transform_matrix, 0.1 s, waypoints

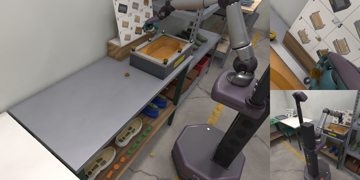R 694 -26 986, 0 0 -100, 96 27 0, 14, tips 17 26 106, 18 66 108, 7 45 65, -10 42 57, -22 41 52. Base. Camera 66 1066 1509, 42 -64 -64, -81 -59 7
matrix: -0.272 0.962 0.002 0.694 0.962 0.272 0.003 -0.026 0.003 0.003 -1.000 0.986; gripper: 0.014; thumb: 0.017 0.026 0.106; index: 0.018 0.066 0.108; middle: 0.007 0.045 0.065; ring: -0.010 0.042 0.057; little: -0.022 0.041 0.052
base: 0.000 0.000 0.000

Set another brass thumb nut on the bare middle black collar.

matrix: -0.272 0.962 0.004 0.695 0.962 0.272 0.003 -0.034 0.001 0.005 -1.000 0.973; gripper: 0.000; thumb: 0.017 0.028 0.105; index: 0.018 0.062 0.106; middle: 0.007 0.044 0.065; ring: -0.010 0.043 0.057; little: -0.021 0.041 0.052
